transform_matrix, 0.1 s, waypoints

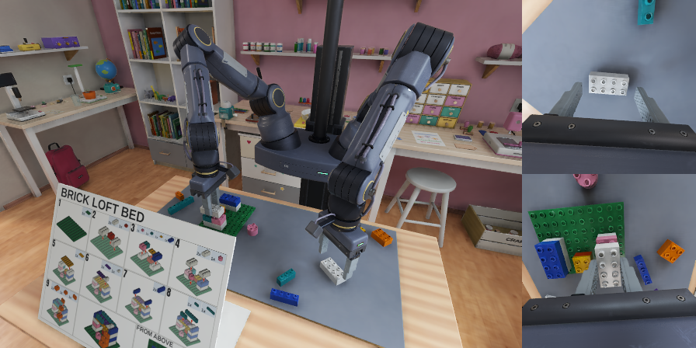R 494 -206 83, 0 0 -100, 100 -1 0, 30. L 530 161 55, 0 0 -100, -65 -76 0, 77. Base. Camera 994 162 557, -79 -33 -51, -39 92 0
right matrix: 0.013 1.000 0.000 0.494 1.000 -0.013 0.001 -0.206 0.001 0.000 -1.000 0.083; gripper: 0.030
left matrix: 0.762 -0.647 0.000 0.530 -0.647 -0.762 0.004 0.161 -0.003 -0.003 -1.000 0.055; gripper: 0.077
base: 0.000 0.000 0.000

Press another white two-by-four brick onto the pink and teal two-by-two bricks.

right matrix: 0.013 1.000 0.000 0.493 1.000 -0.013 0.002 -0.202 0.002 0.000 -1.000 0.075; gripper: 0.000
left matrix: 0.758 -0.653 -0.002 0.531 -0.653 -0.758 0.000 0.162 -0.001 0.001 -1.000 0.055
